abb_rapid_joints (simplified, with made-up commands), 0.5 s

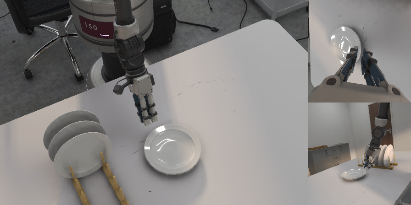R joints -33 48 112 -27 -10 101, 491 320 86, 37 33 -87, -55 -68 -49, 18. Torso joints 59. Camera 1203 591 1227, -55 -19 -81, -31 95 -2
MoveAbsJ [-32.6,47.9,111.8,-27.5,-10.1,101.3], v10, fine, tool0;
g_MoveTo 18.0;
Set_torso [58.6];

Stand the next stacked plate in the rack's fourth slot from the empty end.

MoveAbsJ [-31.6,51.1,114.5,-32.2,-20.7,104.1], v60, fine, tool0;
